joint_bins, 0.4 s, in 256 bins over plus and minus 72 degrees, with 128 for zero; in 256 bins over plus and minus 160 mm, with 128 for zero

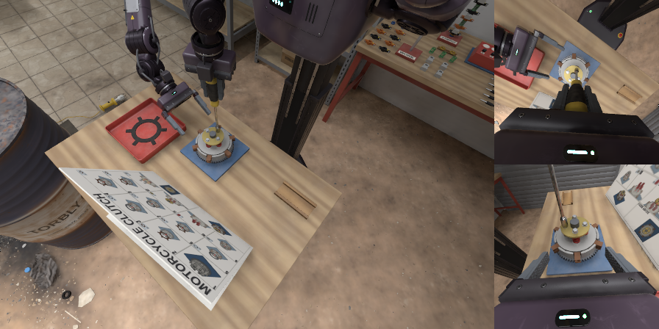R joints 76 73 -127 107 -14 34 -148, 341 -178 936, 0 84 -54, 100 0 0, 110. L joints 124 -6 -110 110 -56 23 55, 315 -93 1102, 0 -1 -100, -45 89 -1, 29. Torso joints 861. Base. Camera 611 255 1539, -38 -28 -88, -65 76 4

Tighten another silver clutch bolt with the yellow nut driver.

128 128 128 128 128 128 128 254 139 125 120 130 144 133 53 1 128 128 128 128
